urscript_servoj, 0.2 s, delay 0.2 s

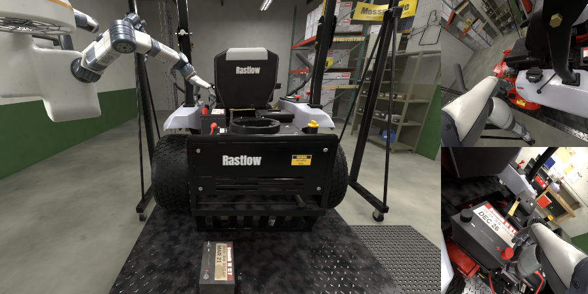R joints -27 116 15 97 -102 53 -116, 476 -435 1348, -1 0 -100, 82 -57 -1, 44, tips 15 19 124, 21 78 125, 4 79 125, -12 78 122, -28 80 109. L joints 131 15 -90 81 -86 92 -114, 460 -8 1572, 0 0 -100, -100 0 0, 96, tips 15 12 123, 21 -106 124, 4 -106 125, -13 -107 122, -28 -104 102. Torso joints 909. Camera -168 -1222 1476, 65 68 -33, 72 -69 -1
servoj([-0.4761, 2.0190, 0.2618, 1.6875, -1.7856, 0.9180, -2.0332]) # right
rq_move(138) # right
set_thumb([0.015, 0.019, 0.124]) # right
set_index([0.021, 0.078, 0.125]) # right
set_middle([0.004, 0.079, 0.125]) # right
set_ring([-0.012, 0.078, 0.122]) # right
set_little([-0.028, 0.080, 0.109]) # right
servoj([2.2871, 0.2629, -1.5695, 1.4080, -1.5069, 1.6009, -1.9937]) # left
rq_move(0) # left
set_thumb([0.015, 0.012, 0.123]) # left
set_index([0.021, -0.106, 0.124]) # left
set_middle([0.004, -0.106, 0.125]) # left
set_ring([-0.013, -0.107, 0.122]) # left
set_little([-0.028, -0.104, 0.102]) # left
set_torso([0.909])

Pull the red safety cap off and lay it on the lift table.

servoj([-0.5417, 2.0182, 0.2534, 1.6946, -1.8417, 0.8608, -1.9692]) # right
rq_move(157) # right
set_thumb([0.015, 0.019, 0.125]) # right
set_index([0.021, 0.075, 0.126]) # right
set_middle([0.004, 0.076, 0.126]) # right
set_ring([-0.012, 0.076, 0.122]) # right
set_little([-0.027, 0.077, 0.109]) # right
